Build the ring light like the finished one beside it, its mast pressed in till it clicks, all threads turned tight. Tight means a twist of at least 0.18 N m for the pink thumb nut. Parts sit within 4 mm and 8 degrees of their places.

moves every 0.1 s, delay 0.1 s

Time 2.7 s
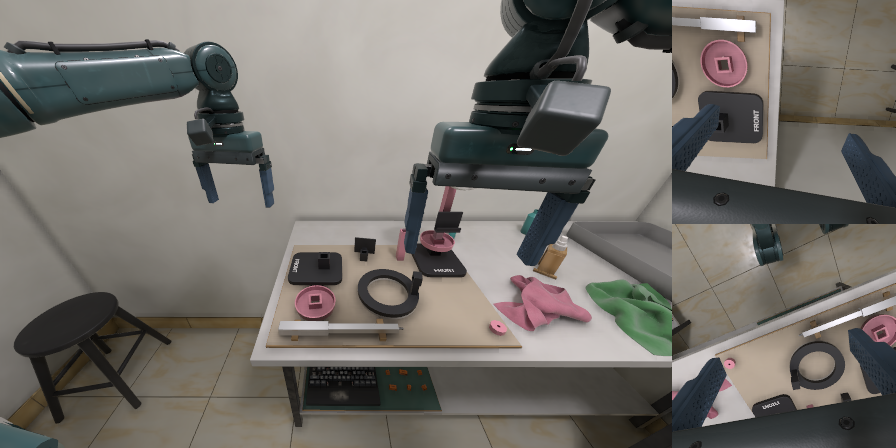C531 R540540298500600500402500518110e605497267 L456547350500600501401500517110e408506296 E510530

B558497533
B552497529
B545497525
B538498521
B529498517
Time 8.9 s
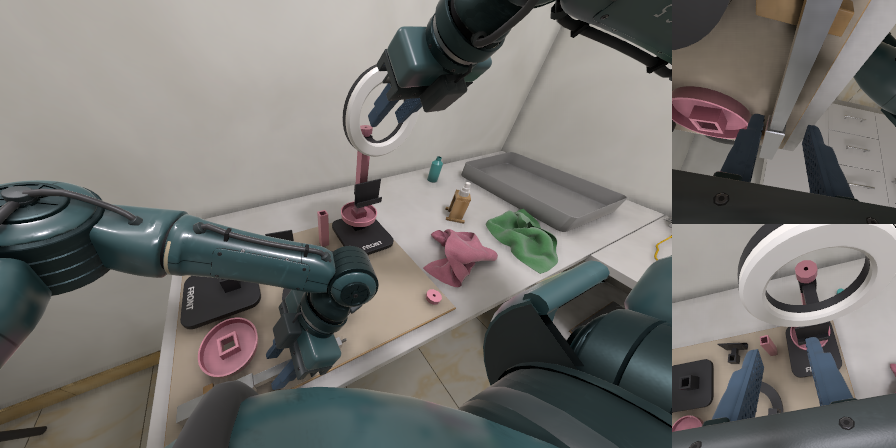C541 R523526342471570565591500541039e610512299 L477606280446581476541500409036e435537285 E476540

L490515496e494504499
L493511496e496502499
Le499503500
Re499499501 L499501500
hold
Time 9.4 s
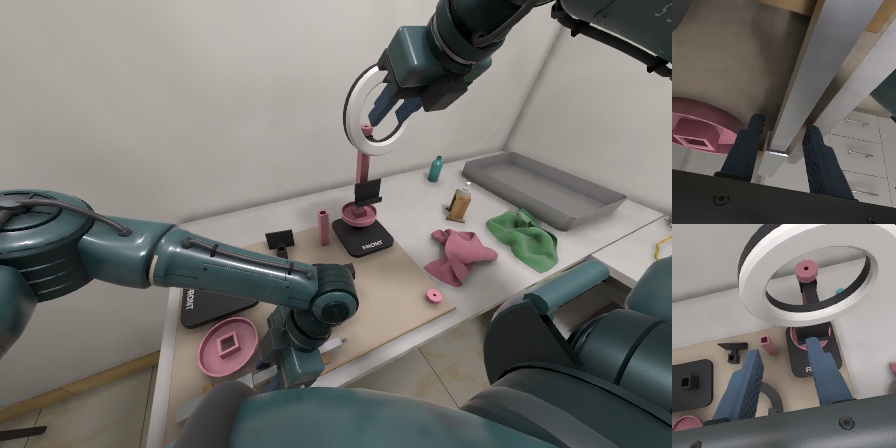C541 R523527342471570565591500541039e610512300 L473613278446581476541500409036e433540284 E476540

L500500500499500500464
hold
L500500500
hold
hold
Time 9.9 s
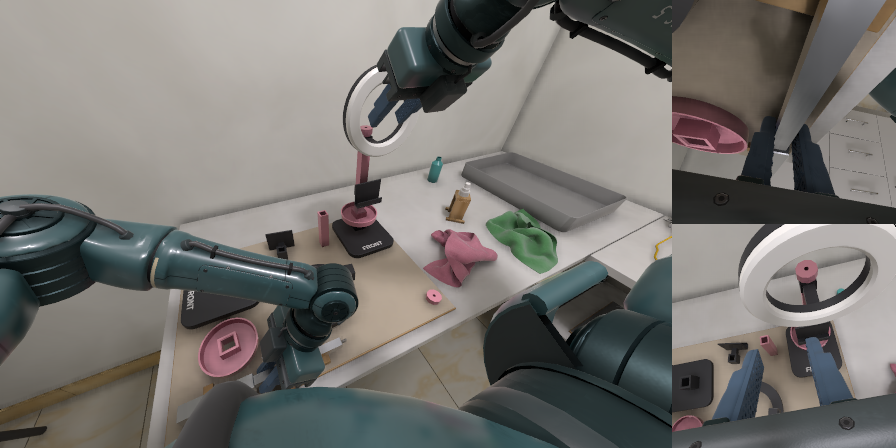C541 R523526342471570565591500541039e610512300 L473612278446581476541500409014e433539284 E476540

hold
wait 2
L500489500e498489499
L500477501502499500500
L499468507510494498500
L498465514518488496500
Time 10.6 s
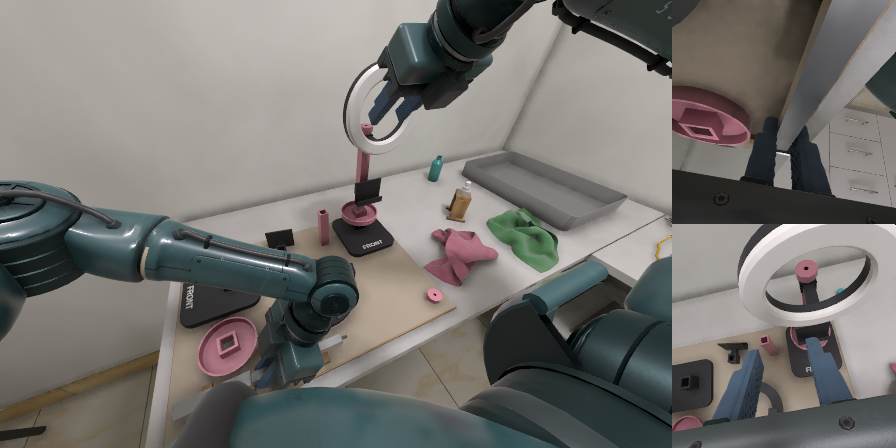C541 R523525342471570565591500541039e609511300 L473604279447582478542502409013e431531283 E476540

L497466521526483494500
L497468526531480494500
L496469530532478493500
L495469534532477492500
L493468539533476491500e485473485
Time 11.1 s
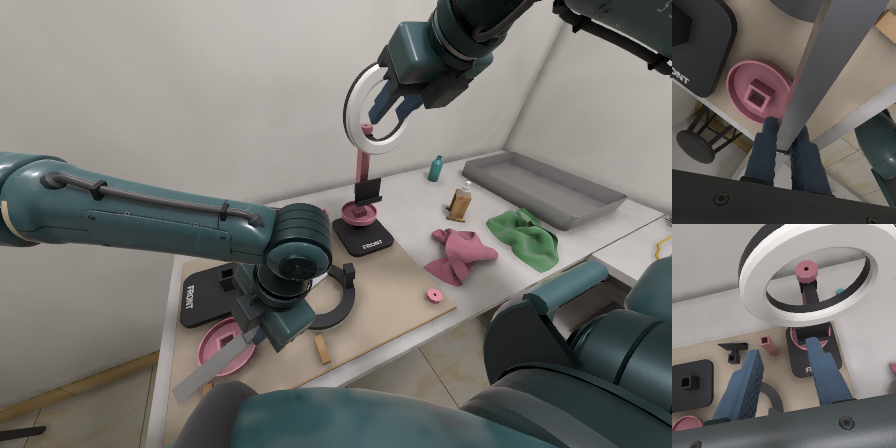C541 R523525342471570565591500541039e609511300 L471586292461592508572536441013e420516276 E476540

L492468542533475491500
L490469544532475489500
L487470545532476487500
L484473544532478486500
L483479540531480485500
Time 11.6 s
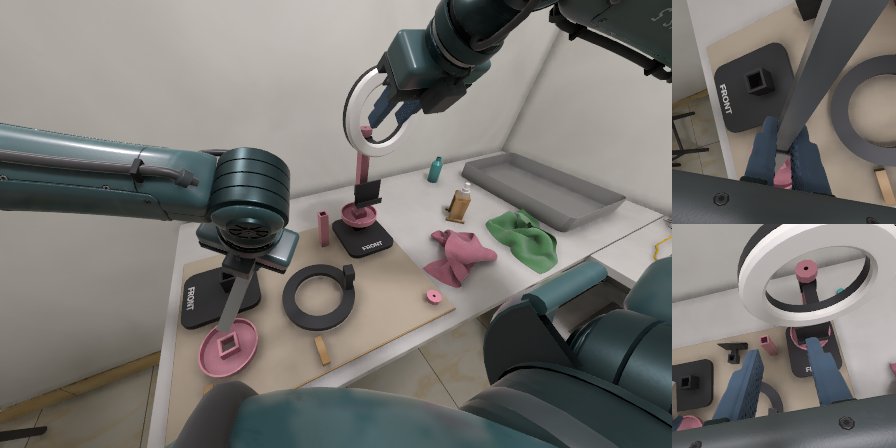C541 R523526342471570565591500541039e610512300 L465570315467582546594535504013e412509269 E476540

L482488532529483485500
L483498523525486487500
L488506513519490491500
L494511507513493494500
L498508502507496497500
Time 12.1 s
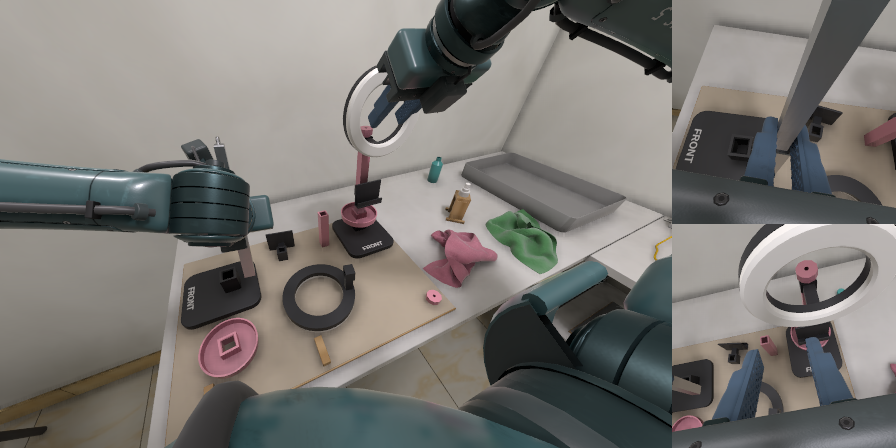C541 R523526342471570565591500541039e610512300 L457568328469563571593503538013e405515267 E476540

hold
hold
L500500500
hold
hold
hold
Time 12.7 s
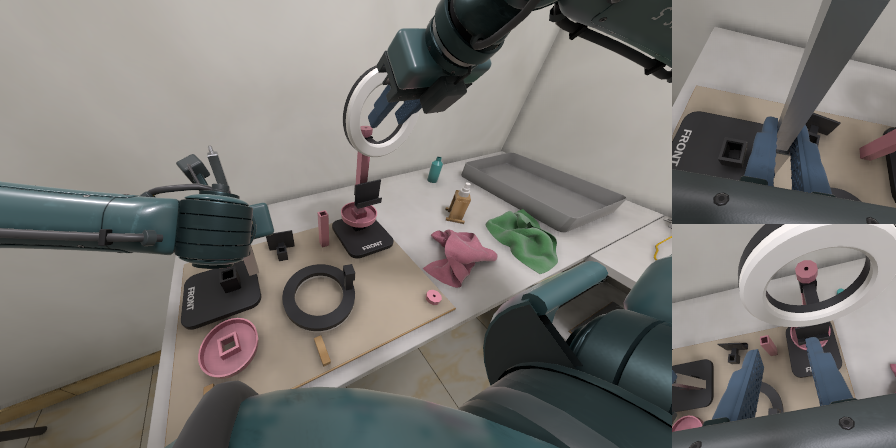C541 R523526342471570565591500541039e610512300 L457569329468560573592500540013e406515267 E476540

L503489496502499500500
L506479493504499499500
L505478492503500500500
L501484494502501502500
L500491497
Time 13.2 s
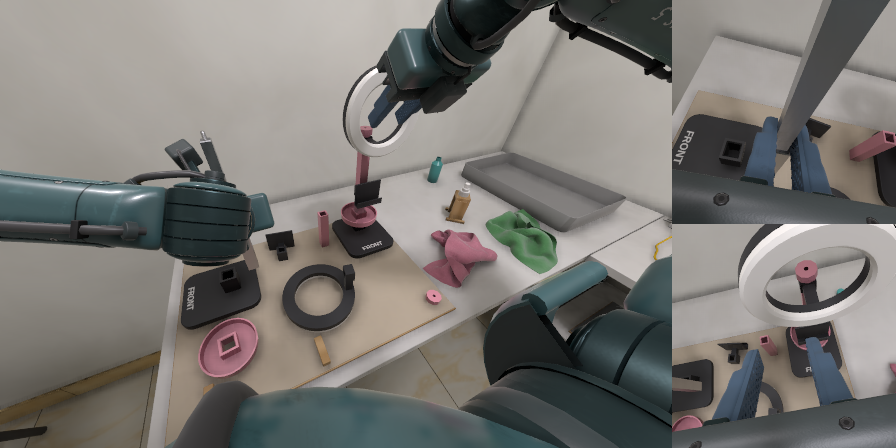C541 R523526342471570565591500541039e610512300 L459561326468557576592499540013e406511266 E476540

hold
hold
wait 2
L500496500499500500500
L501493500498501499500
L499495502498501499500
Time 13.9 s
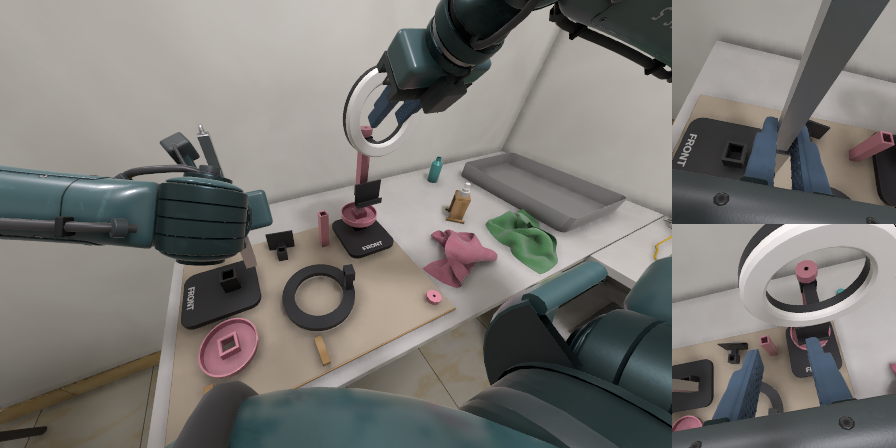C541 R523526342471570565591500541039e610512300 L459559325468558575592499540013e406510265 E476540

L497500503498500500500
L498502503498500500500
hold
hold
hold
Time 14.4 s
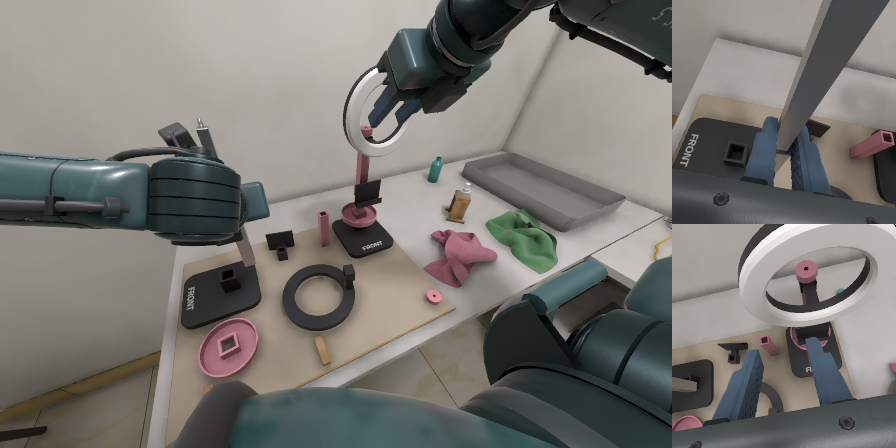C541 R523526342471570565591500541039e610512300 L458559327469560574592500539013e405511265 E476540

hold
L491505500
L481511500e487504491
L475515500501499500500
L474515499
L476515499
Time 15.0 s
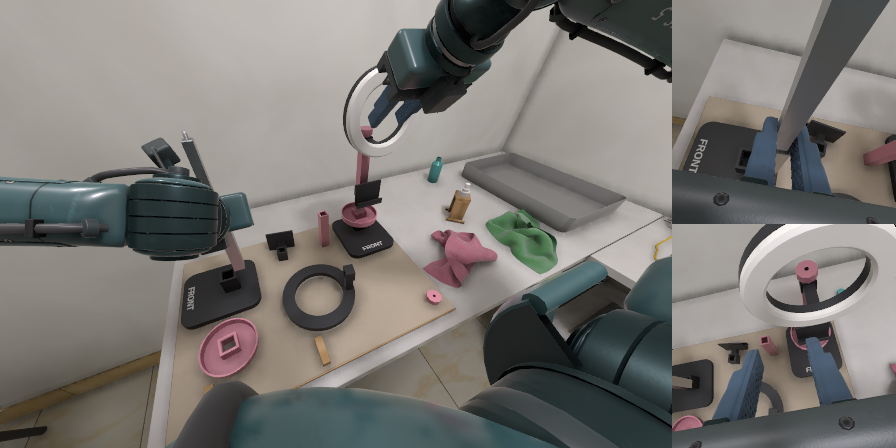C541 R523526342471570565591500541039e610512300 L448565327468559574592500540013e398514260 E476540

L480513500501499500500
L488509500
L496506500
L500505500
L501506500
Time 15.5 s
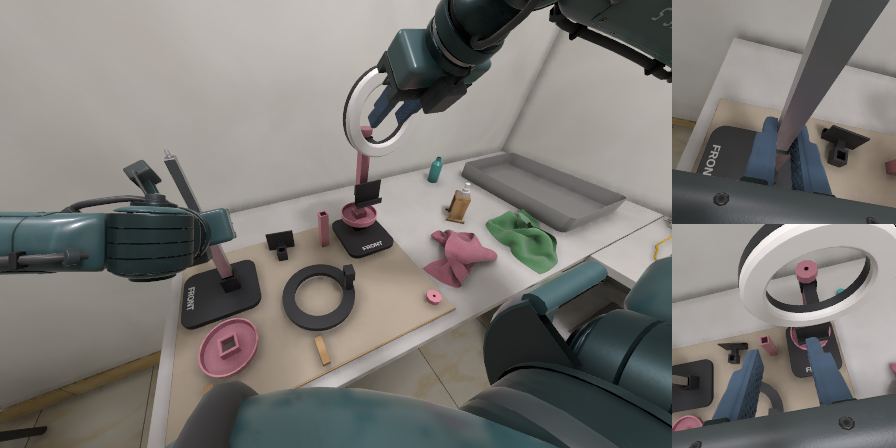C541 R523526342471570565591500541039e610512300 L443570327468559574591499541013e394517258 E476540

L500508500
L500508500
L500506500
hold
hold
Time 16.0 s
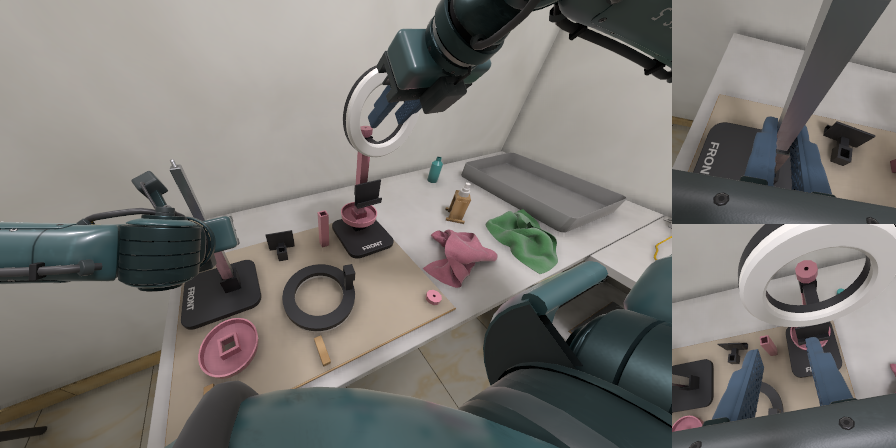C541 R523526342471570565591500541039e610512300 L443573327467559574591499541013e394519259 E476540

hold
L500508500
L500517500
L500519500
L500517499
L500515499
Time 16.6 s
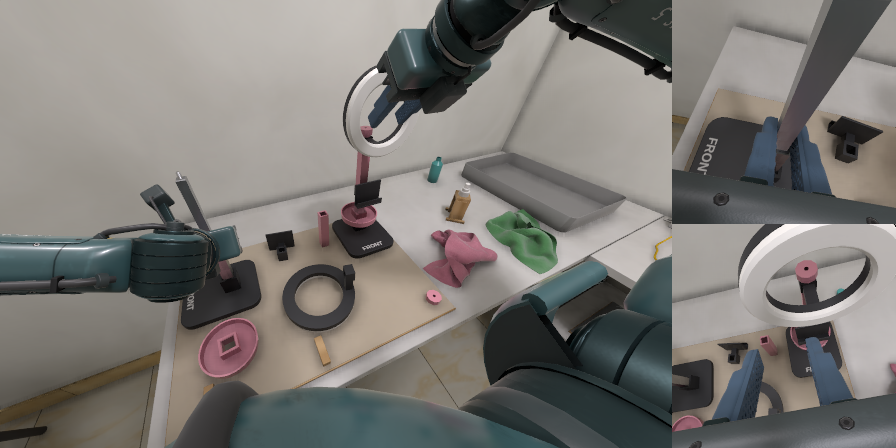C541 R523526342471570565591500541039e610512300 L443579327467559574591499541013e395523261 E476540

L500516499
L500521500
L500526499
L501525499
hold
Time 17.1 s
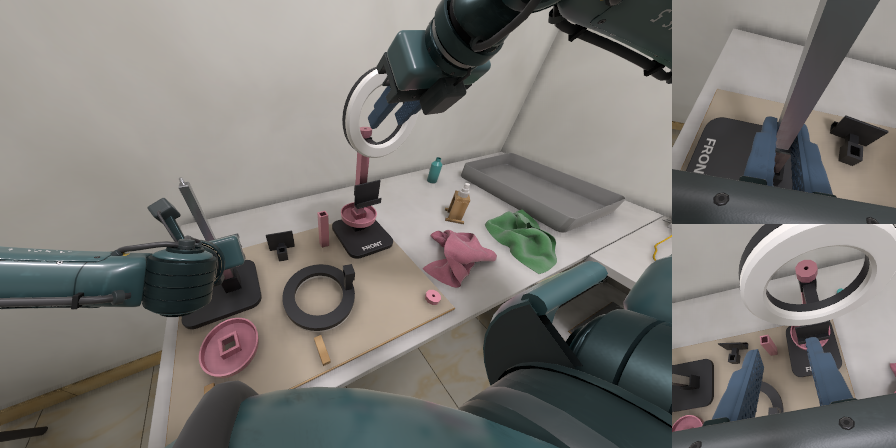C540 R523526342471570565591500541039e609512300 L442581327466554577591499541013e395525263 E476540

L501523499494501498500
hold
L501522499
L501517499
L501510499
L501503499
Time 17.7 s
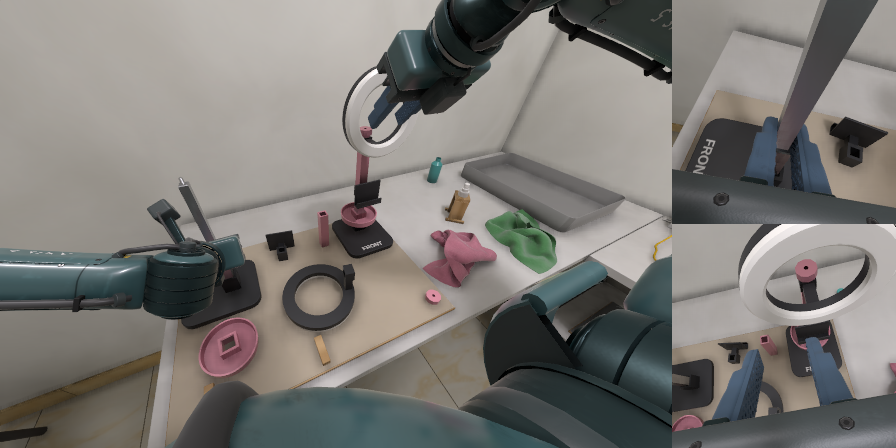C541 R523526342471570565591500541039e610512300 L443581327466555577591499541013e395525262 E476540

L501498499
L501497499
L501496500
hold
hold
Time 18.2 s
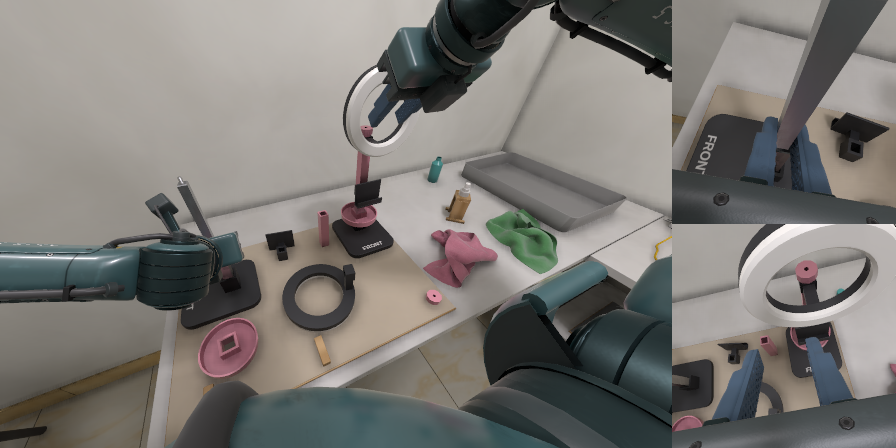C541 R523526342471570565591500541039e610512300 L443581327467559574591500541013e395524261 E476540

L501497499500500500523
hold
hold
hold
hold
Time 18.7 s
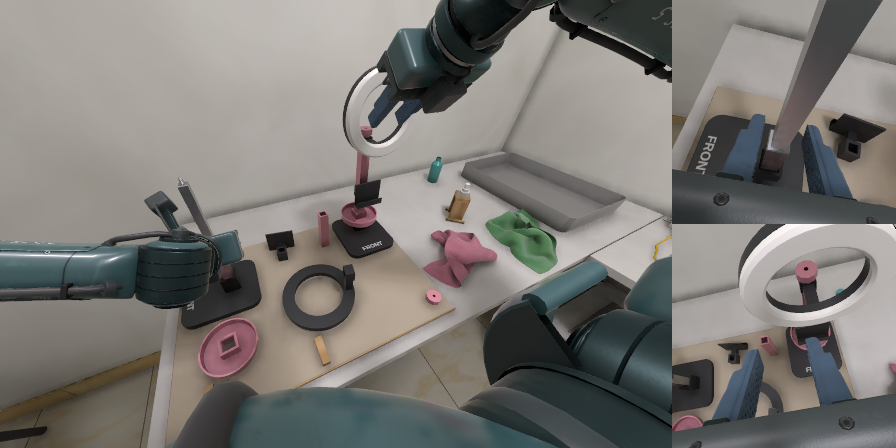C541 R523526342471570565591500541039e610512300 L443580326467558574591499541036e395523261 E476540

L500501500
L500500499
L503494492e501492498
L507488484
L510482477499499500500
L511480473499496500514
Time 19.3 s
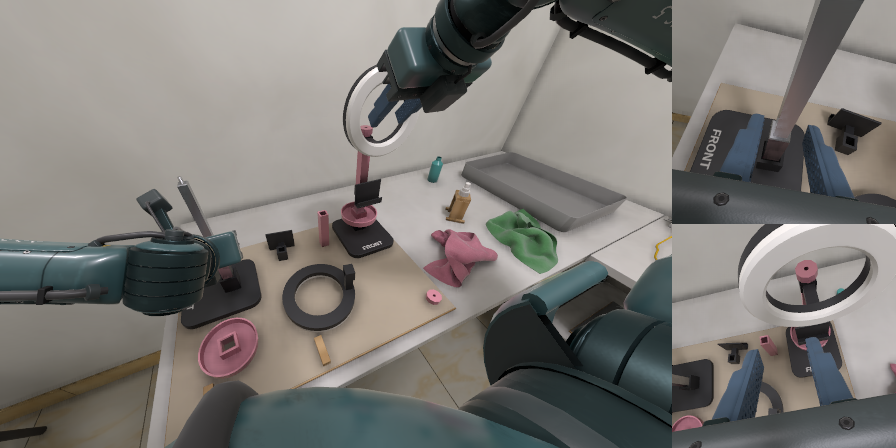C541 R523526342471570565591500541039e610512300 L445575320467559574591500541036e395519260 E476540

L509485473498489498500
L506493476497482496500e519492514
L504500480496476495500e529484517
L504504481495471495500e536476516
L505510483495468494500e541475515
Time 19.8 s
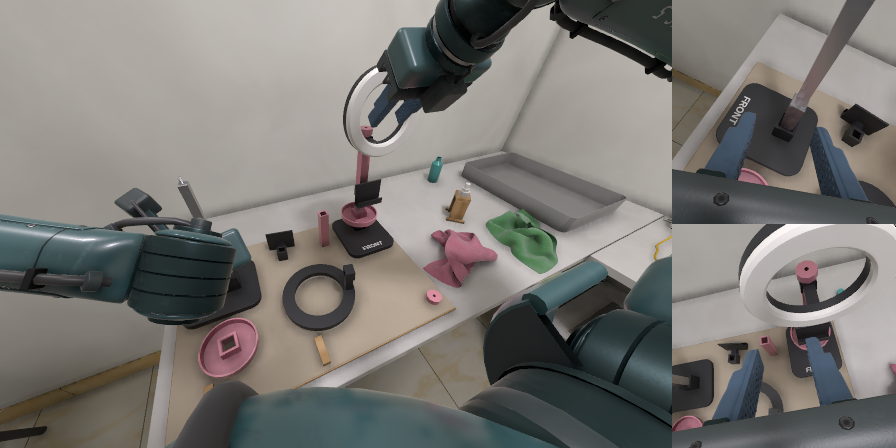C541 R523526342471570565591500541039e610512300 L449572308448566555571497570050e408511267 E476540

L506515485496467494500e541479513
L508521488498466495500e542487514
L511527490499466496500e538503518
L513531493499466497500e537510519
L513533494499466498500e533518519
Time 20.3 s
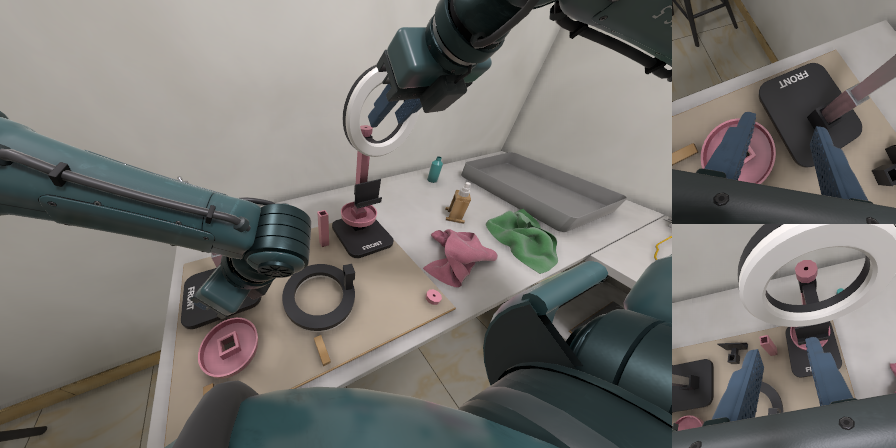C541 R523526342471570565591500541039e610512300 L454584302432572514516496599050e429507275 E476540

L514532493498467501500e528527519
L514529491497469502500
L511524491498473503500
L506520491498477502500
L501515491498482501500
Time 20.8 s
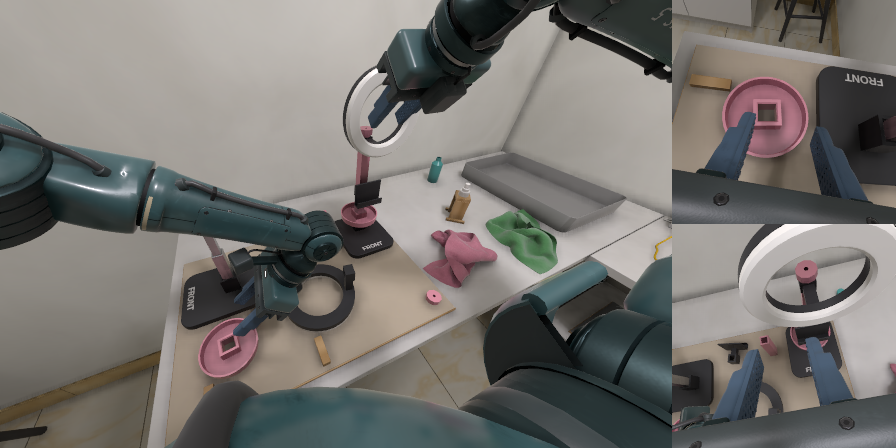C541 R523526342471570565591500541039e610512300 L460599297434570473462499592050e439522283 E476540

L497511493499487500500
L497506496499493500500
hold
L500500500500500500500
hold
hold
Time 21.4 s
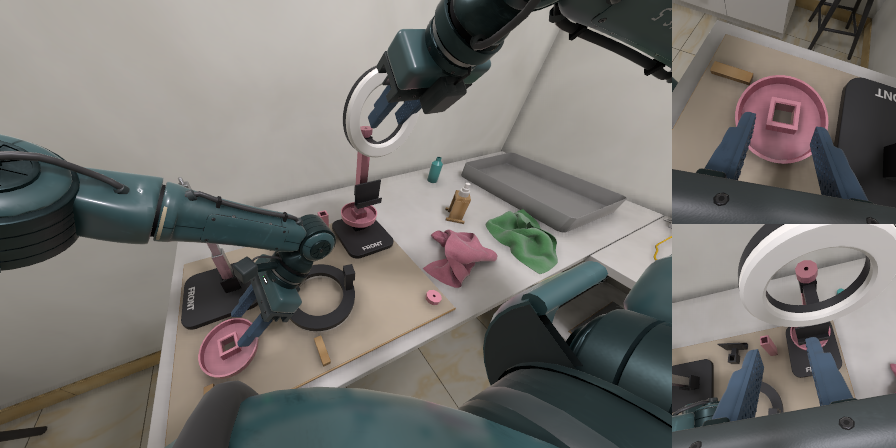C541 R523526342471570565591500541039e610512300 L459602295437569464450500587050e438525284 E476540

L495505497501499500500
L490511493501499501500
L486515490e492503499
L485516490e492503499
L487514493
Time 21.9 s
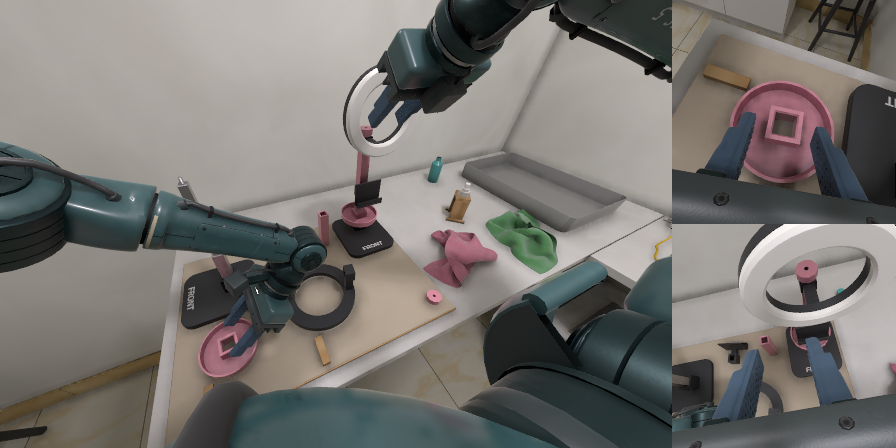C541 R523526342471570565591500541039e610512300 L454607292437569464450499586050e434526283 E476540

L491510495500499500500
L496505497
hold
L500500500
L500500500500500500460
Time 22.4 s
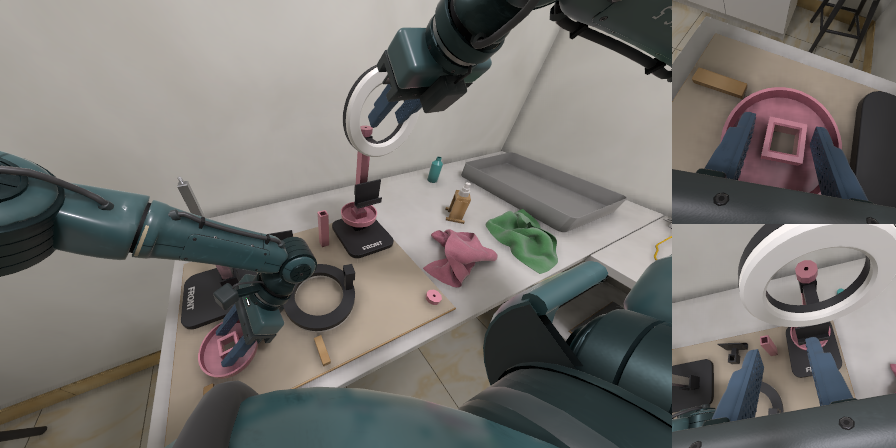C541 R523526342471570565591500541039e610512300 L452610290437569464449499586050e432528283 E476540

L500500500500500500460
L500500500500500500460
L500500500500500500464
hold
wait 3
L500489500
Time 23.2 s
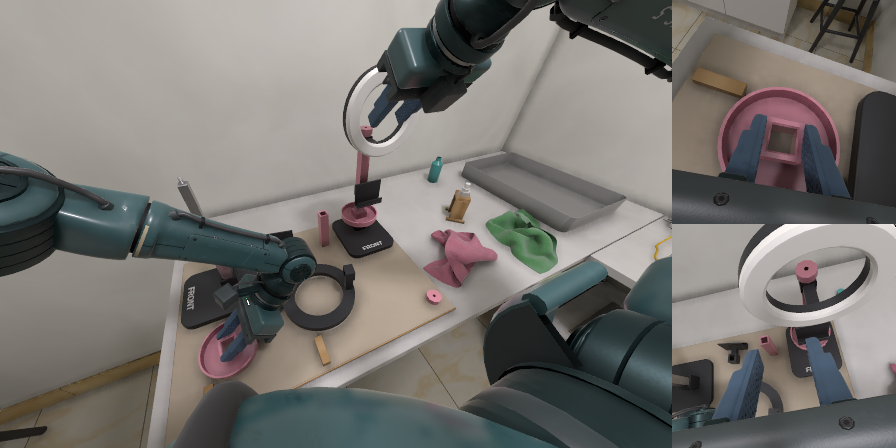C541 R523526342471570565591500541039e610512300 L452610290437569464449499586032e432528283 E476540

L501477500500499500500
L505469496501491498500
L511466492501482496500
L515465489502474495500e483480489
L518465488503468494500e481480487
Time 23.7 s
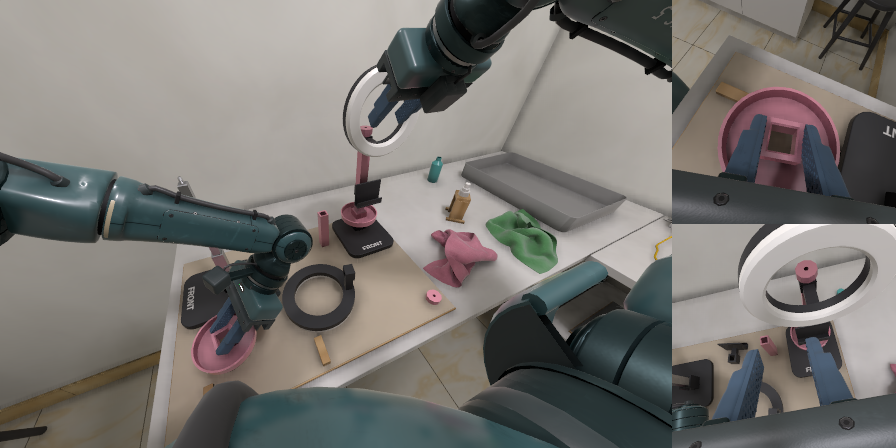C541 R523526342471570565591500541039e610512300 L455596288448572454434500575032e426519279 E476540

L518464488503466494500e477480484
L517464489504465494500e473481481
L515464492504464495500e472480478
L512462494504464496500e472478474
L508461497505464497500
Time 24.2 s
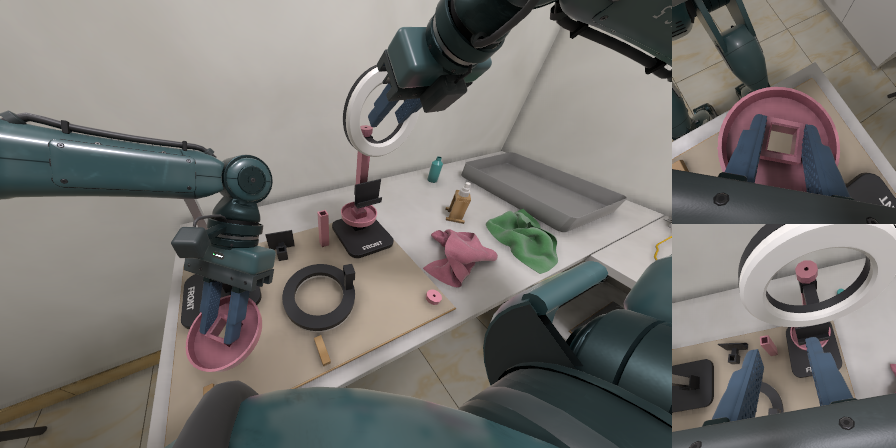C541 R523526342471570565591500541039e610512300 L464577282492580440402505520032e412507268 E476540

L505459500505463498500e466488467
L499457504505462498500e465494465
L492455508504462499500e466498464
L484452514502461500500e469501466
L478452520500460500500e475503470
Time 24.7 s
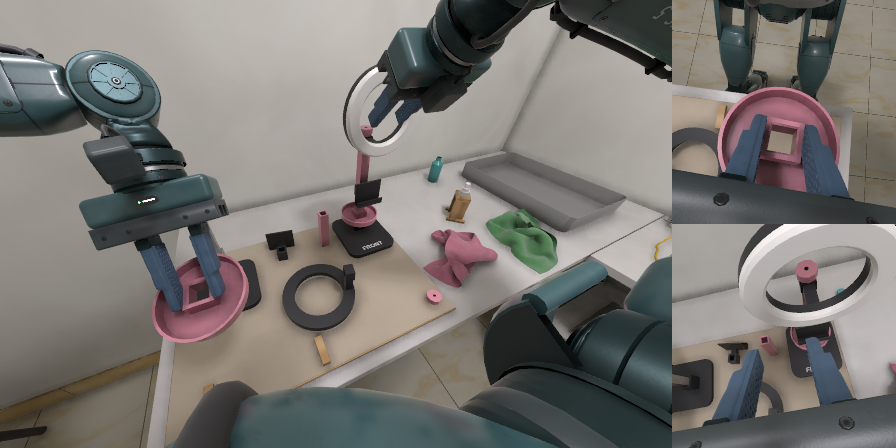C541 R523526342471570565591500541039e610512300 L463553284532585457412510453032e395503249 E476540

L474454528498459499500e482503476
L472458535497459498500e488504485
L475466543495460496500e493509498
L480476547493461494500e496513506
L487487549493462492500e495520510
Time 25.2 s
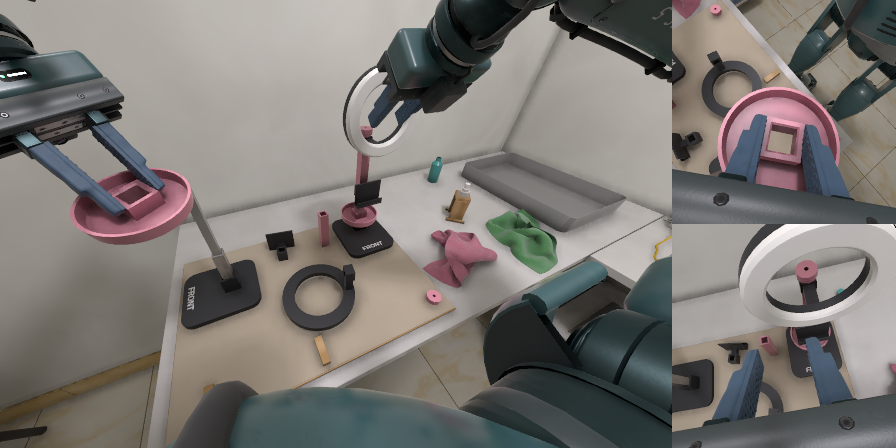C541 R523526342471570565591500541039e610512300 L449531302558581488469508405032e388507243 E476540

L493496548495463490500e494519506
L497505541497467491500
L499511532499471493500
L500514520500478495500
L500514511500484497500
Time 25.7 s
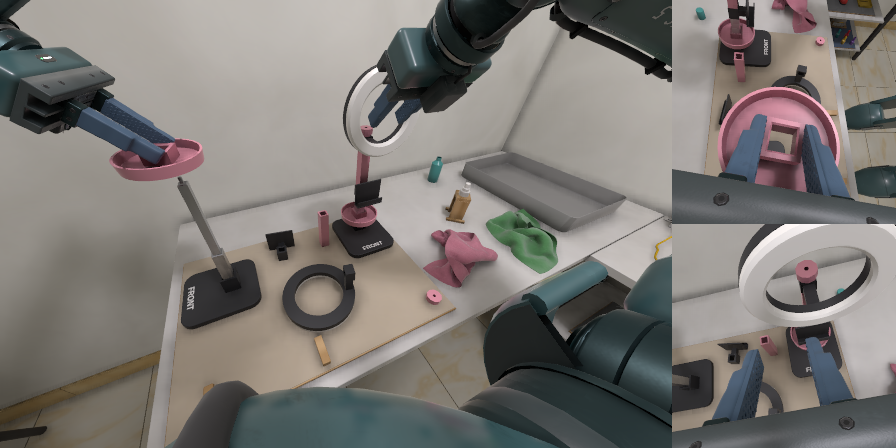C541 R523526342471570565591500541039e610512300 L446531324567571522530500405032e385514243 E476540

L500509505500492499500
hold
hold
hold
hold
L500502499501500500500
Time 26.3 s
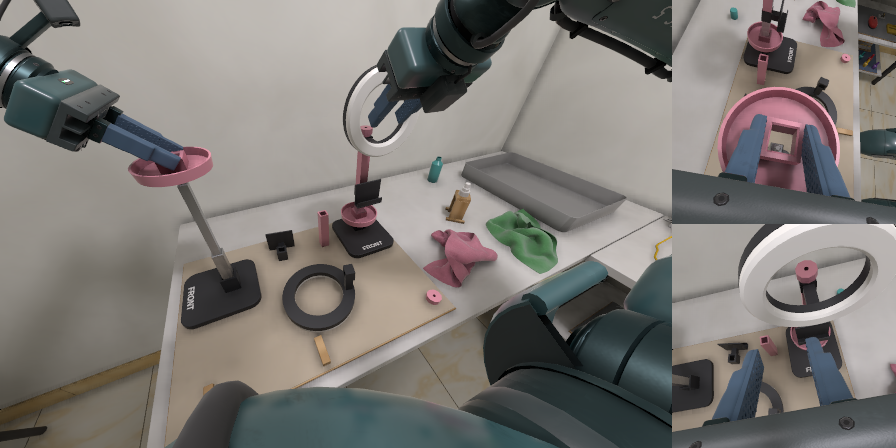C541 R523526342471570565591500541039e610512300 L446534326566569529540500408032e384514242 E476540

L499505498501499500500
L499510499
L499515500
L500518500
L500521500
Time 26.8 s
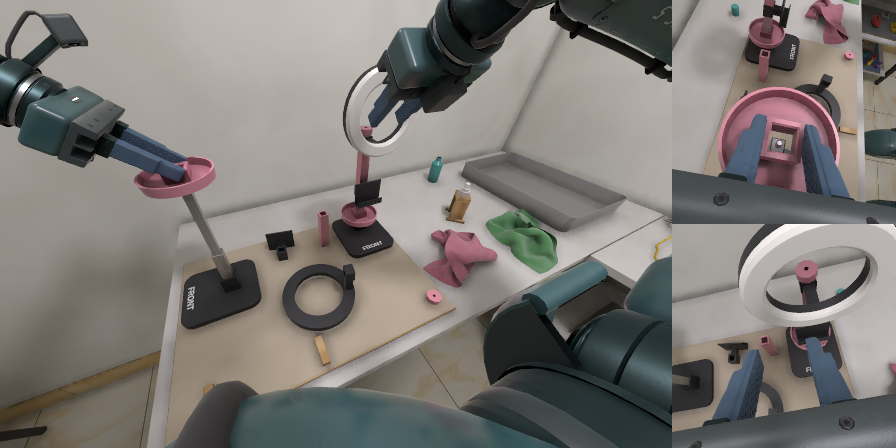C541 R523526342471570565591500541039e610512300 L446541325566569530541501409032e382517240 E476540

L500529500e496509498
L500538499e495512498
L500546499e495517500
L500549500e495521501
L500547500e496519501
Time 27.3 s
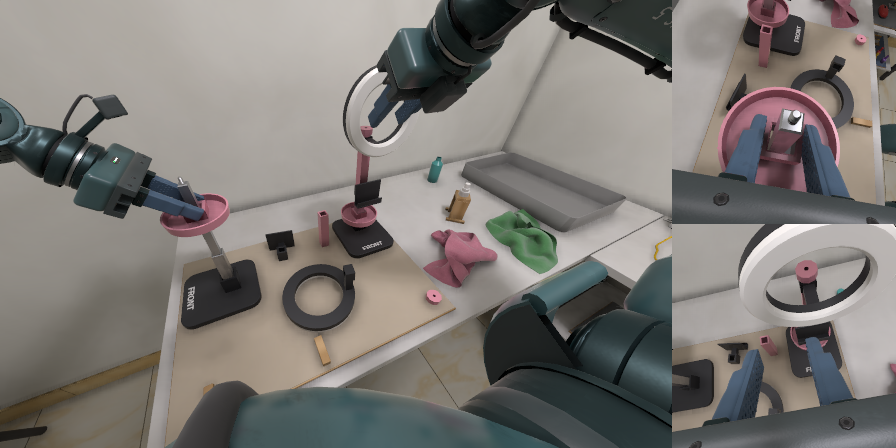C541 R523526342471570565591500541039e610512300 L446562325566569530541501409032e380525240 E476540

L500542499
L500532500
L500522500
L500511500
hold
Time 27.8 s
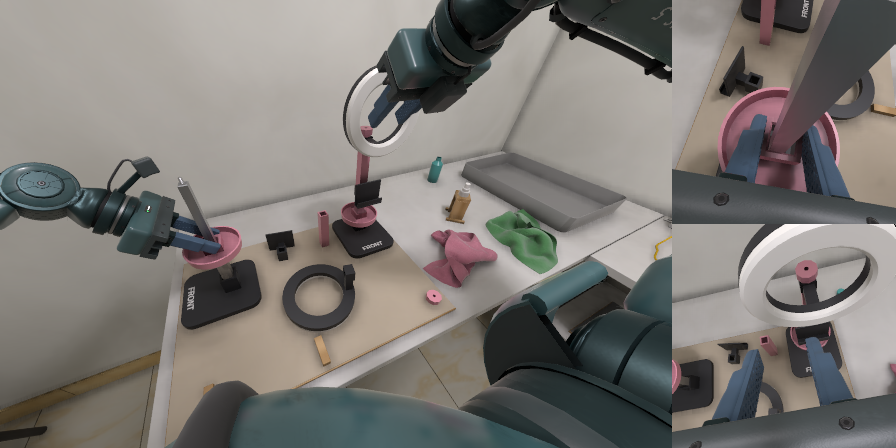C541 R523526342471570565591500541039e610512300 L446577325566569530541501409032e379532241 E476540

hold
hold
L500500500
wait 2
L500505500
L499510501
L499514501
L500517500
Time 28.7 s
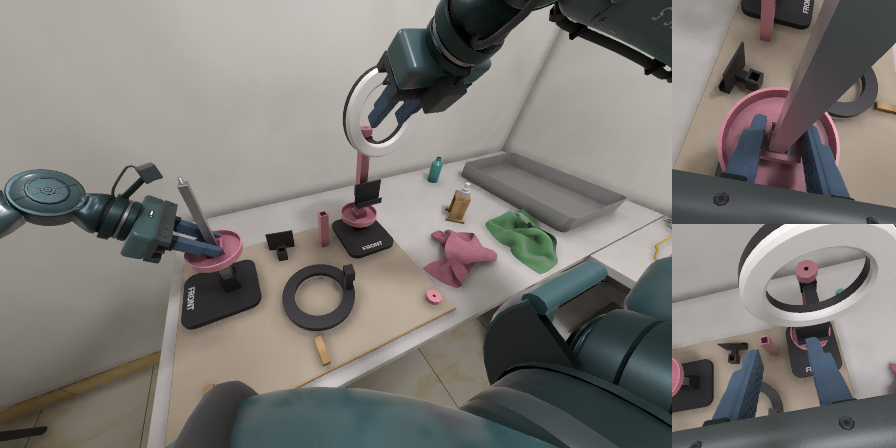C541 R523526342471570565591500541039e610512300 L446580326566569530540501409032e379534241 E476540

L500523500
L500528500
L500526500e501509503
L500520499
L500515499
